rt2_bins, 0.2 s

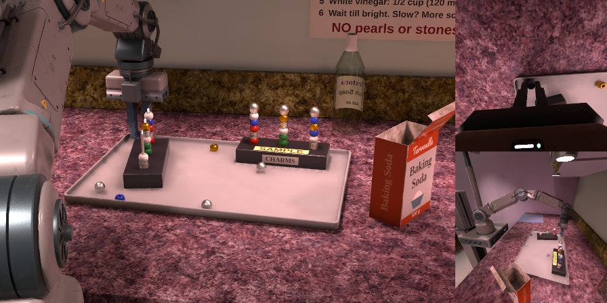R 740 61 27, 0 0 -100, -7 -100 0, 15. Base. Camera -440 -298 494, 91 14 -39, 15 -99 -1

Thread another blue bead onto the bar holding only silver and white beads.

0 126 128 157 128 128 128 230 128 128 128
